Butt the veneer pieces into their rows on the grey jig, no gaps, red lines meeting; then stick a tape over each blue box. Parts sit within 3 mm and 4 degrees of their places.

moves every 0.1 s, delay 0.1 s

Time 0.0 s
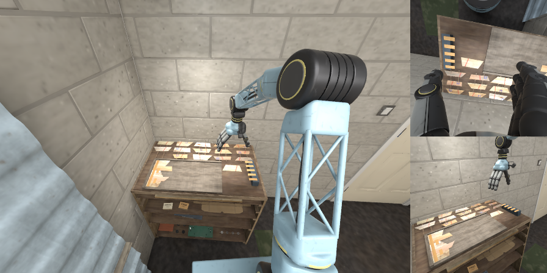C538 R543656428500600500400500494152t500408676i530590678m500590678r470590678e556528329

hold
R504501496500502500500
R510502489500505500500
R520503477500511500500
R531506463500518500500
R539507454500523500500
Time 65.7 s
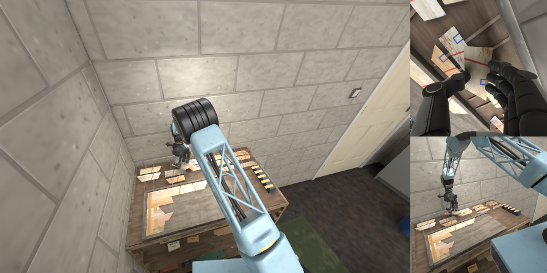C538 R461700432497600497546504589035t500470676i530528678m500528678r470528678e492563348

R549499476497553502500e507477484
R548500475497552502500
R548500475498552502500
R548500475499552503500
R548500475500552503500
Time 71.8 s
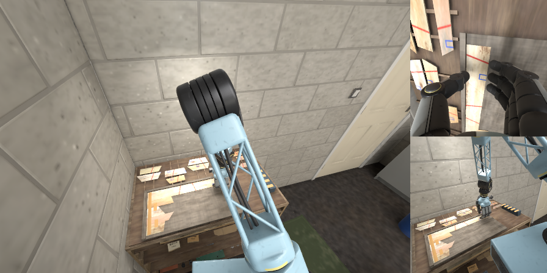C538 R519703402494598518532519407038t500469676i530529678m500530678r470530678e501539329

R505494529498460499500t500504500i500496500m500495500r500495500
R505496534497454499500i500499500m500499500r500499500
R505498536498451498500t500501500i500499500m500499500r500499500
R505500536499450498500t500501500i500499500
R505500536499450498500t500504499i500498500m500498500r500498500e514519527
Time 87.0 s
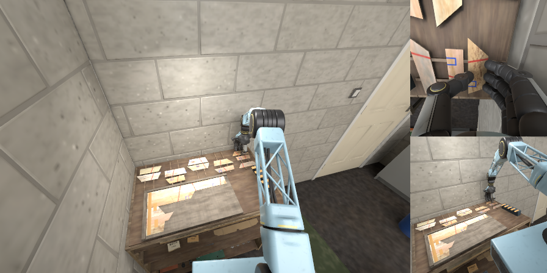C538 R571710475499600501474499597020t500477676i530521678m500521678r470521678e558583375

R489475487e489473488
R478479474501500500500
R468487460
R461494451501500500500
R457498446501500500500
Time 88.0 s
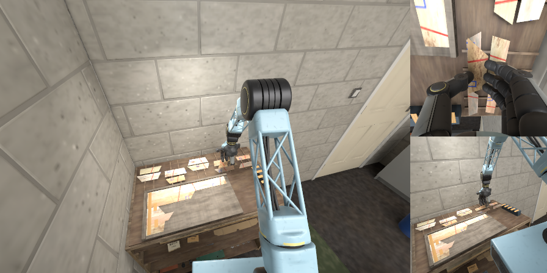C538 R538700433498600505475494597020t500477676i530521678m500521678r470521678e541548353

R455500445
R456500445501500501500
R456503446
R456508445500500501500
R457512446501500500500
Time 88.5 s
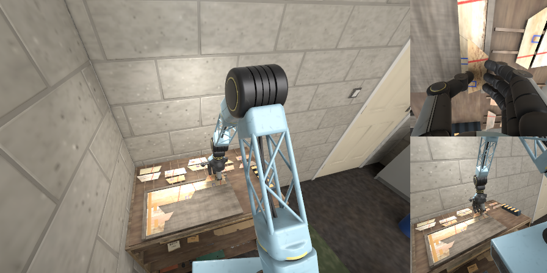C538 R514701405498600508475491596020t500477676i530521678m500521678r470521678e528536338

R459513449
R465512457501499501500
R476510470
R487506483
R494502493
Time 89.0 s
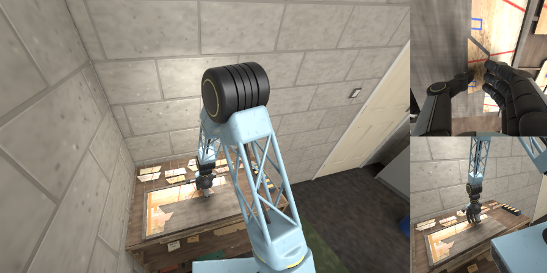C538 R497707383497599511474489596020t500477676i530521678m500521678r470521678e514534330

hold
hold
hold
R501503505499501499500
R503506509499502499500
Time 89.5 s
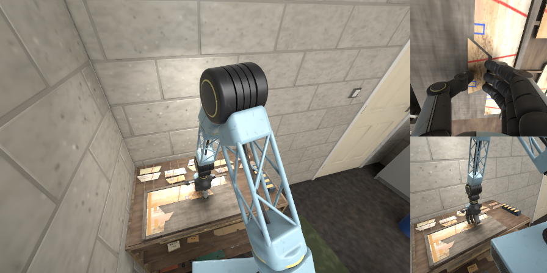C538 R496708382497599510474489596020t500477676i530521678m500521678r470521678e513534330

R501506507
R499502503
hold
hold
hold
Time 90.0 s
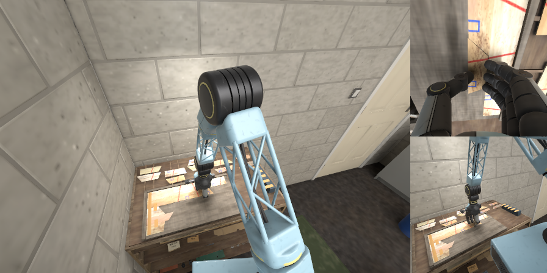C538 R496709385498600509476490597020t500477676i530521678m500521678r470521678e512536332

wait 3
Rt500504498i500497499r500498499
Rt500501499i500499499m500499500r500499499
Rt500499500i500501500m500501501r500501500
Rt500498500i500502500m500502500r500502500
Rm500502500
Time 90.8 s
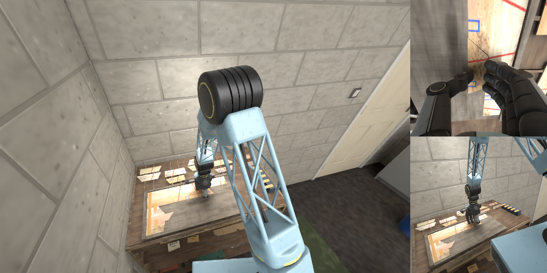C538 R496709385498600509476490596021t500477676i530521678m500521678r470521678e512536332

hold
R500499501500499500500
R500499504
R500500505
R500500504
hold
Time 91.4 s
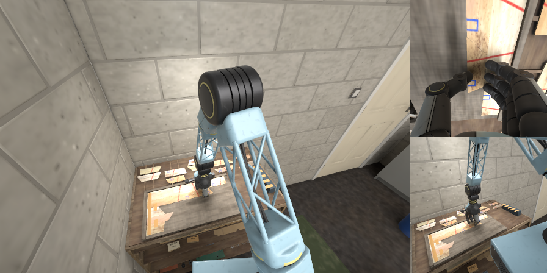C538 R496709386498600509475490596024t500475676i530522678m500523678r470522678e512536332

hold
R500500500
R501500497
R499495491
R495487485
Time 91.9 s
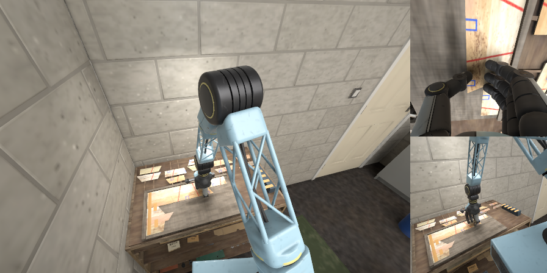C538 R496709386498600509475490596025t500474676i530522678m500523678r470523678e512536332

R494485485
R496492491
hold
hold
hold
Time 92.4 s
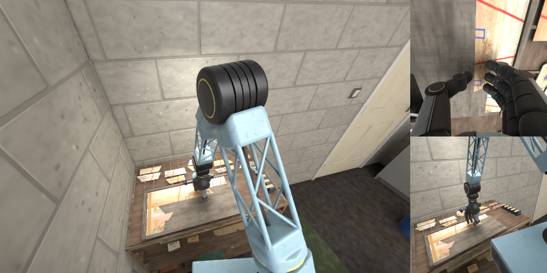C538 R494705381498600509475490596025t500475676i530522678m500523678r470523678e512532326

R493495506t500499500i500502500m500502500r500502500
R482492514499500500500
R466491525497499499500m500501500
R454493534497498499500
R445498540497498499500
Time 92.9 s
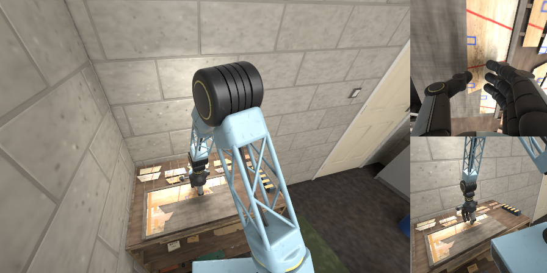C538 R487702387498600508474492596027t500474676i530524678m500524678r470524678e508534327

R443503541497498499500
R444508540497498500500e468535522
R448510538497499500500
R461509528498499500500
R475506518
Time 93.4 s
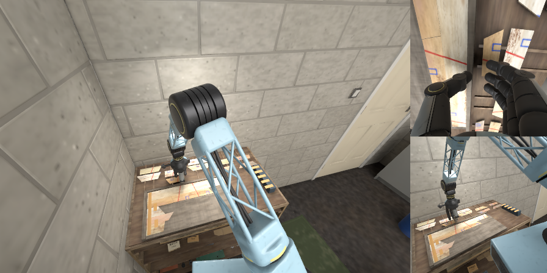C538 R458704407500600501471499596027t500474676i530524678m500524678r470524678e493550336

R489502509
hold
hold
R501500499500500500500
hold
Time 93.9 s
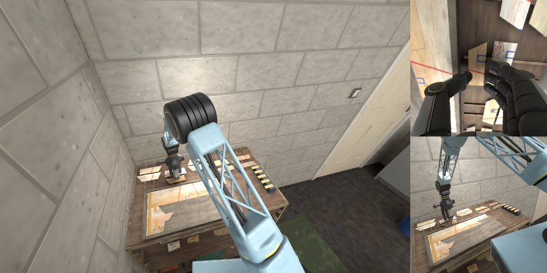C538 R452706412500600500470500596027t500474676i530524678m500524678r470524678e489555339

hold
R501507500
R501514499500500501500
R501515499
R501510499
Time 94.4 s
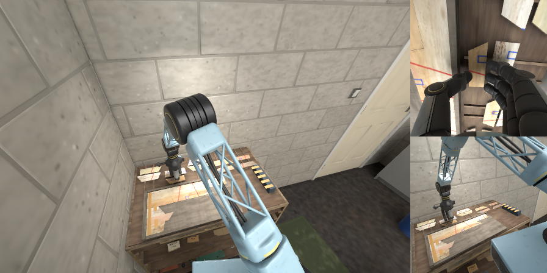C538 R452709412500600500470500596027t500474676i530524678m500524678r470524678e489556341

R500505499
R500503500
hold
R500500500
hold
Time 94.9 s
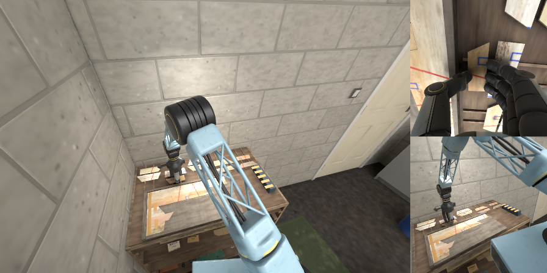C538 R452712412499600500470500596027t500474676i530524678m500524678r470524678e488558342

hold
Rt500504500i500496500m500497500r500497500
Rt500505500i500495500m500495500r500495500
Rt500505500i500495500r500495500
Rt500505500i500495500m500495500r500495500
Rt500502500i500499500m500499500r500499500
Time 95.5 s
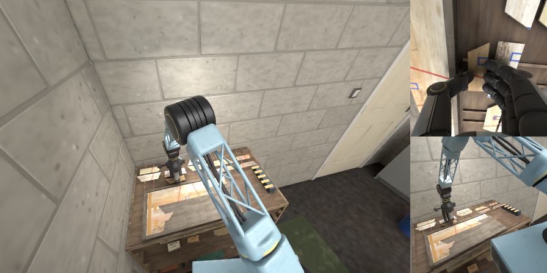C538 R452712412499600500470500596020t500477676i530520679m500520678r470520678e488558342

Rt500505498i500498499m500498499r500498499
R500498500
R500493500
R502484499
R505476498
R517475496501500500500
R535480491
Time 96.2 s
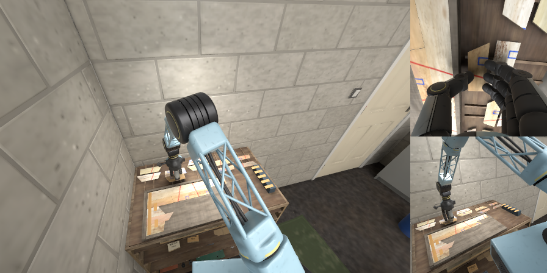C538 R453706411499600500470500596020t500477676i530521678m500521678r470521678e490554339

R552488486501501500500
R564494483502502501500
R570499481502502501500
R572501480502501500500
R572503480502501500500
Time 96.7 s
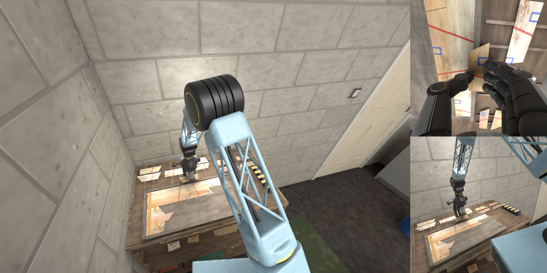C538 R480700404498600504472496596020t500477676i530521678m500521678r470521678e506540335

R572507480502501500500
R570511481502502500500
R566514482502501500500
R555513484502501500500
R541509489
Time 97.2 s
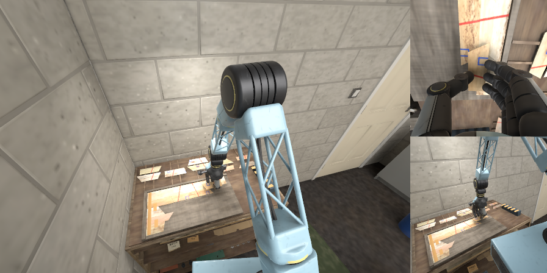C538 R516705394497600508474491596020t500477676i530521678m500521678r470521678e527534335

R524506493
hold
hold
hold
R500500500
